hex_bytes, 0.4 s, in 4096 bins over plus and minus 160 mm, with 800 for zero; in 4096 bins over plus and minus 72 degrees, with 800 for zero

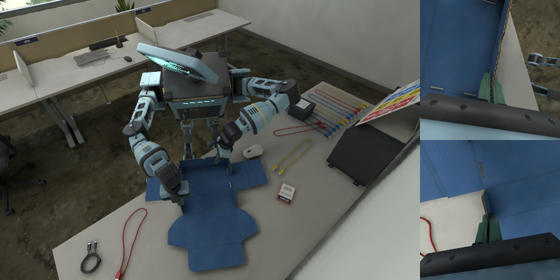R -158 854 407, 9 99 -6, 99 -8 14, 2. L 0 866 632, -35 93 -7, -13 3 99, 3. Base. Camera 912, -3 74 67, 100 4 0

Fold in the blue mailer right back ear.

8EC83D7648805FB7E8FFF800800800800800800FFC800800800
